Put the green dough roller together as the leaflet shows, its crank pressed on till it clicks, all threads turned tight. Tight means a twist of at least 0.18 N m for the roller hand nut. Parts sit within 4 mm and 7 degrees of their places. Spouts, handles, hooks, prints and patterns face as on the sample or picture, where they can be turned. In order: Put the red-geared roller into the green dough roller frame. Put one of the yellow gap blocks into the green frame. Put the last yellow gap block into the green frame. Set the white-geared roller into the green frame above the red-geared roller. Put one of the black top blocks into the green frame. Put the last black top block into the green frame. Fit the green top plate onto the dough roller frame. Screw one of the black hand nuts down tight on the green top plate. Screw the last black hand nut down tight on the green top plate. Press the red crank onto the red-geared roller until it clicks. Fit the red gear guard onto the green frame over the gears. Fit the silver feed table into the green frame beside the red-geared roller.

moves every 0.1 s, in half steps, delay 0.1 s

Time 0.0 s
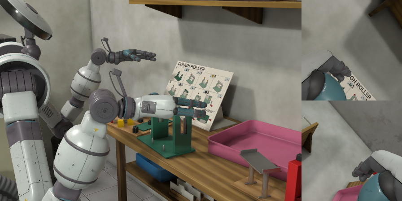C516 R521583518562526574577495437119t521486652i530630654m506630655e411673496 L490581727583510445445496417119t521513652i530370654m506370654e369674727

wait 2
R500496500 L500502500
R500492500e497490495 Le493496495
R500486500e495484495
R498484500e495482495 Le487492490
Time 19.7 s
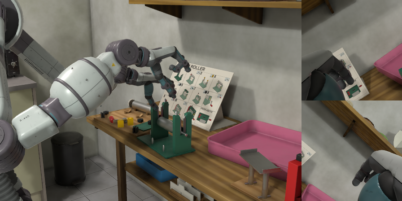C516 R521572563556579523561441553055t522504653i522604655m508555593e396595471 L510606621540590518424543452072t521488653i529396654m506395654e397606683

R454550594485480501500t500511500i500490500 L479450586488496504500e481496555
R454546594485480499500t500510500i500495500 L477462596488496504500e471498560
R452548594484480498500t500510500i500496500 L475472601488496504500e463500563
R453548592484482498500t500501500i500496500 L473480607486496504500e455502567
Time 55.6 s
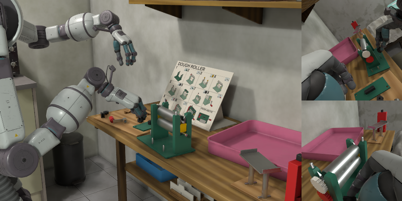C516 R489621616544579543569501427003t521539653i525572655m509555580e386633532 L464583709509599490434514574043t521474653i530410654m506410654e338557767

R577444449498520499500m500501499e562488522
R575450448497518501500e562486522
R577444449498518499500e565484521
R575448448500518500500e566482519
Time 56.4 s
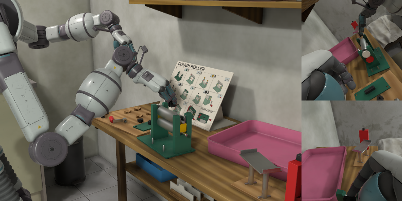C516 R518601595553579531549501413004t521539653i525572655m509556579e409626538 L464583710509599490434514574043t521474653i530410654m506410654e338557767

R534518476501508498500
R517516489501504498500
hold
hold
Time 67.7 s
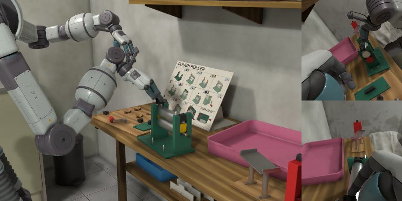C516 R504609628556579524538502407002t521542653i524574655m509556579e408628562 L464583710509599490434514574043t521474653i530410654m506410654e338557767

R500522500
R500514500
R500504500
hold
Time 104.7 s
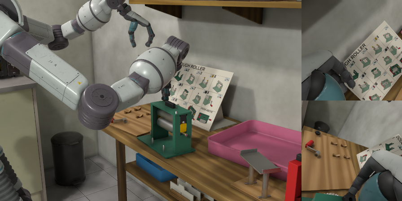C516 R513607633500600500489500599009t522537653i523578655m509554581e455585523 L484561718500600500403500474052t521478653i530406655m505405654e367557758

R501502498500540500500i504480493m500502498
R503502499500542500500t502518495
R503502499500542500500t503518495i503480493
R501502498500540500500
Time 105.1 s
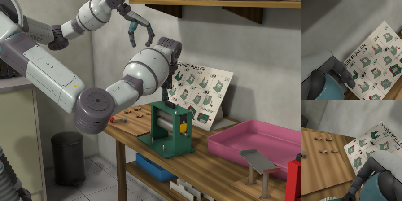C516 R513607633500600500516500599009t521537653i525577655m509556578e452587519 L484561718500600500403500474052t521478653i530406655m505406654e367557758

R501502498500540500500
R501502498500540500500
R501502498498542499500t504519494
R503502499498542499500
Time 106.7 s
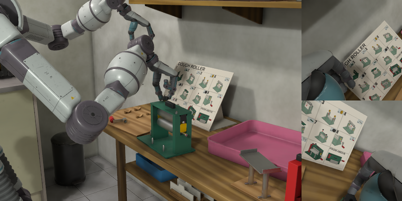C516 R513607632499600501597501523010t516536652i525576655m509556578e444601530 L484561718500600500403500474052t521478653i530406655m505405654e367557758

R501504496498516499500
R501504496497516501500t515521494i501482494
R500500500500496500500
hold
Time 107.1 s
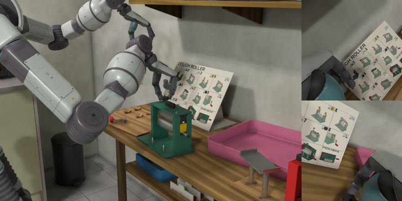C516 R513607632500600500599500515010t516536652i526576655m509556578e444601532 L484561718500600500403500474052t521478653i530406655m505406654e367557758

Rt516522494i501483494
hold
hold
Rt510513497i501490497
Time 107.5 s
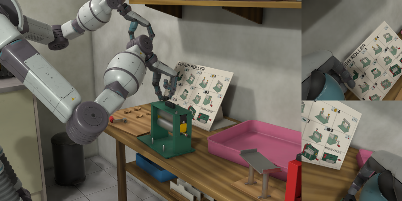C516 R513607632500600501598500520010t517535653i524576654m509556578e444601531 L485561718500600500403500474052t521478653i530406655m505406654e367557758

R501498498t502502500i500498500
Rt500499500i500501500
R500496500
Rt501499500i500501500
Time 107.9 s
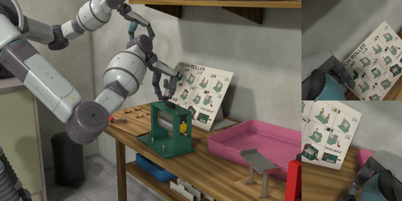C516 R513607632500600501598500520013t516534653i525578655m509556578e444601531 L485561718500600500403500474052t521478653i530406655m505406654e367557758

hold
Rt502496500i500503500
Rt503492500i498510499m500499506
Rt504492500i497512499m500499507
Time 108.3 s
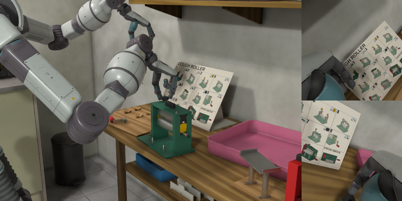C516 R513607632500600501598500519019t518530653i524582655m509556579e444601531 L485561718500600500403500474052t521478653i530406655m505406654e367557758

Rt503496500i498508500m500500507
Rt502500500m499500507
R499500502i500499500m499500507
Ri500499500m500499506
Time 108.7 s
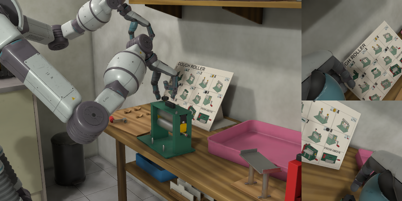C516 R513607632500600501598500519026t520526653i522590655m509555588e444601532 L485561718500600500403500474052t521478653i530406655m505406654e367557758

Rm500500503
Rm500500502
Rm500500501
R497490501t501496500i499504500
R496470505t501493500i499507500
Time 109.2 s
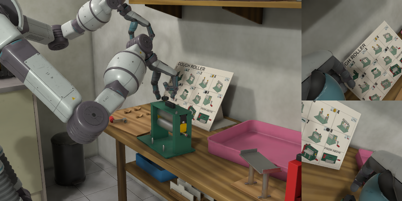C516 R513607633500600501598500519025t521526653i522590655m509555593e444601532 L485561718500600500403500474052t521478653i530406655m505406654e367557758

R482466521500496500500i499506500
R461486544499488502500
R440512564497480501500
R430526573498474499500
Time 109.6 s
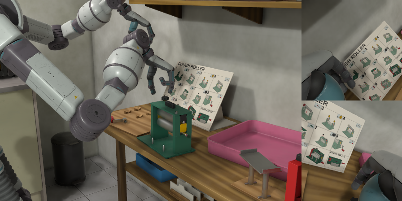C516 R506603641499600500596501526035t521520653i521596655m509555593e445601537 L485561718500600500403500474052t521478653i530406655m505406654e367557758

R426532578500472500500e490516528
R426536578500472500500
R426534578500474500500
R426536578502474501500
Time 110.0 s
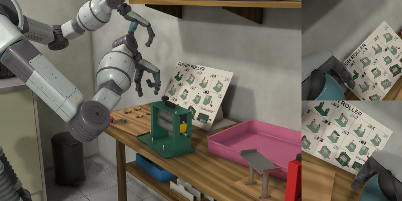C516 R492609655500600499590500543035t521520653i521596655m509555593e444604542 L485561718500600500403500474052t521478653i530406655m505406654e367557758

R426536578502472501500
R426536578501472503500
R426534578500474500500e487512542
R426536578500474500500e487510542
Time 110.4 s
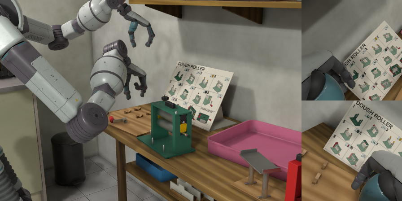C516 R477617671500600499580501560035t521520653i521596655m509555593e440608551 L485561718500600500403500474052t521478653i530406655m505406654e367557758

R426536578502472501500e487512544
R426536578502472501500e484514545 L500502500
R426536578502474501500e484512547
R426532578502474501500
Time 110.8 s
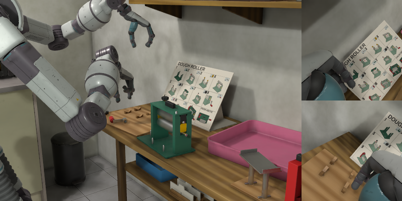C516 R462624688500600498567501574035t521520653i521596655m509554593e438611560 L485561718499600500403499474052t521478653i530406655m505406654e367557758

R426536578502472501500
R427536576500472500500
R436530569500476500500
R450522552502482501500
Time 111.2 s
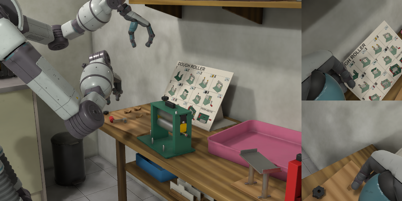C516 R446631704501600498551501586035t521520653i521596655m509555593e434612572 L485561718500600500403500474052t521478653i530406655m505406654e367557758

R468516531502490501500
R487508512
hold
hold
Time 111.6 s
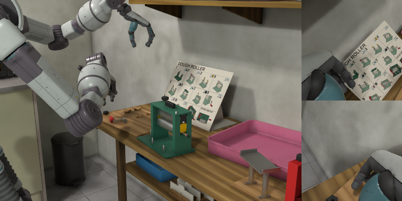C516 R441634710501600498546501589035t521520653i521596655m509554593e432613578 L485561718500600500403500474052t521478653i530406655m505406654e367557758

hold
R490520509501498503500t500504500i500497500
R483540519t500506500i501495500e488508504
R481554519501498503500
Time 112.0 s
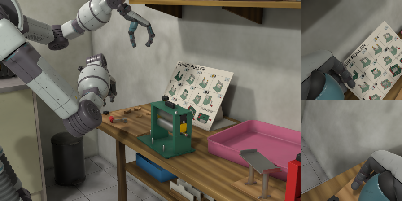C516 R440637711500600499545501589033t521521653i521595655m509554593e431613578 L485561718500600500403500474052t521478653i530406655m505405654e367557758

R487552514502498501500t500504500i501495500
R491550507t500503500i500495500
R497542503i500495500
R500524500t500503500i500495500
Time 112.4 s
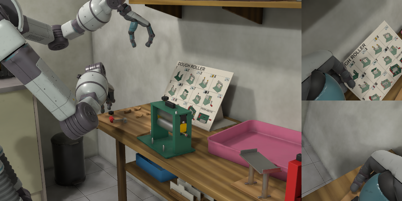C516 R437648714499600499544501590024t522526653i522589655m509554593e428616578 L485561718500600500403500474052t521478653i530406655m505406654e367557758

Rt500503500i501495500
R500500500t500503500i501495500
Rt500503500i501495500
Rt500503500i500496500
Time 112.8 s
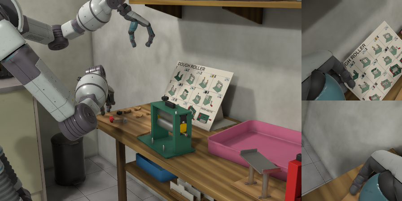C516 R437650714499600500544501590018t522530653i523582655m509554593e426616578 L485561718500600500403500474052t521478653i530406655m505406654e367557758

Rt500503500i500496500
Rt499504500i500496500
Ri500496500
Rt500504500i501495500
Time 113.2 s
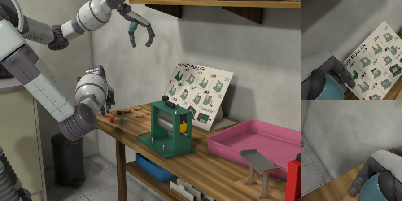C516 R437650714499600500544501590012t521533653i523578655m509554593e426616578 L485561718500600500403500474052t521478653i530406655m505406654e367557758

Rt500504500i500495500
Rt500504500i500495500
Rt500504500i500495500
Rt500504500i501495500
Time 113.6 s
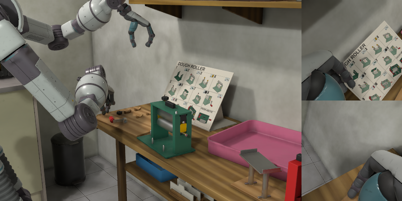C516 R437650714499600500544501590005t521538653i524572655m509554593e426616578 L485561718500600500403500474052t521478653i530406655m505406654e367557758

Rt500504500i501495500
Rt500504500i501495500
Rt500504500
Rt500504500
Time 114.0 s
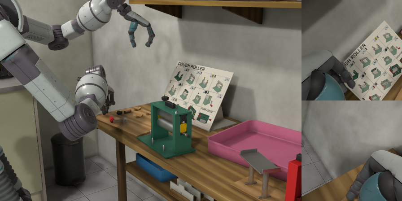C516 R437650714499600500544501590000t522542653i525567655m509554593e426616578 L485561718500600500403500474052t521478653i530406655m505406654e367557758

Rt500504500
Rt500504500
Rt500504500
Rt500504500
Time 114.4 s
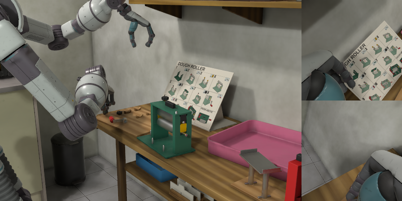C516 R437650714499600500544501590000t522547653i525565655m509554593e426616578 L485561718500600500403500474052t521478653i530406655m505406654e367557758

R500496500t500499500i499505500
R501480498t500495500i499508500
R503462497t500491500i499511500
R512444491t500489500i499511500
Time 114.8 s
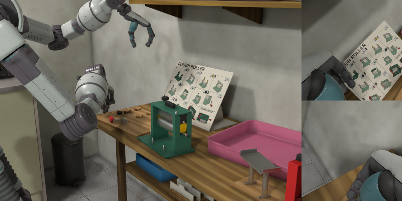C516 R437647714499600500544500590000t522545653i524571655m509554593e427616578 L485561718500600500403500474052t521478653i530406655m505406654e367557758

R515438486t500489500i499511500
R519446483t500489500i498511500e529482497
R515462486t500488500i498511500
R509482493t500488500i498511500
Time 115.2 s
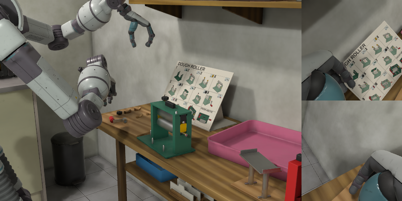C516 R440635711499600500544500590017t522532653i523584655m509555593e431613577 L485561718500600500403500474052t521478653i530406655m505406654e367557758

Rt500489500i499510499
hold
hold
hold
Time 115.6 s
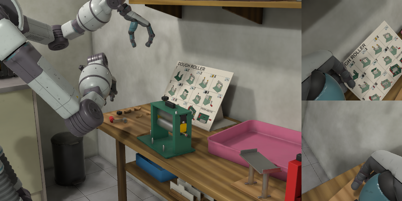C516 R441634711499600500544501590034t521520653i522595654m509555593e433612577 L485561718500600500403500474052t521478653i530406655m505405654e367557758

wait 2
R500500500500498500500
R506500502500490500500
R512500502500482500500
R520500503500474500500
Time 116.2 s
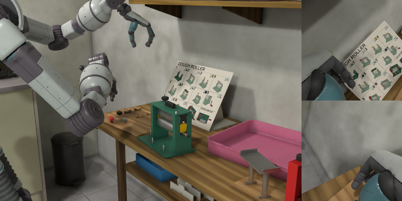C516 R441634711499600499540501592035t521520653i522596654m509555593e433612577 L484561718500600500403500474052t521478653i530406655m505406654e367557758

R524500504500466500500
R526500505500462500500
R526498505502460501500
R526500505502462501500
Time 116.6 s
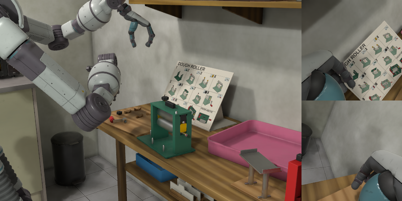C516 R446634712500600499516501599035t521520653i522596654m509555593e440606576 L485561718500600500403500474052t521478653i530406655m505406654e367557758

R528500505500462500500
R528500505500462500500
R528500505501462503500
R526502505501462503500
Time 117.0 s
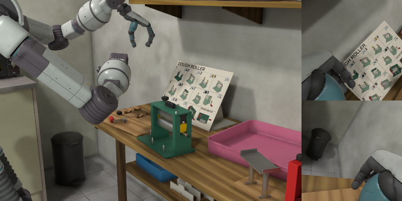C516 R452634713500600499484501599035t521520653i522596654m509555593e448598578 L485561718500600500403500474052t521478653i530406655m505406654e367557758

R526500505500462500500
R526500505500462500500
R525498507500462500500
R519498507500470500500
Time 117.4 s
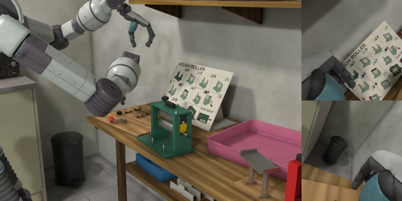C516 R457634713500600499461501592035t521520653i522596654m509555593e451594581 L485561718500600500403500474052t521478653i530406655m505406654e367557758

R513498505500478500500
hold
hold
R501500498500500500500
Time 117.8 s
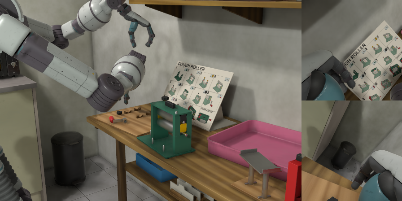C516 R459634714500600499449501586035t521520653i522596654m509555593e453590586 L485561718500600500403500474052t521478653i530406655m505406654e367557758

hold
hold
R488522498t500503500i500499500
R477542494498500499500t500506500i500496500
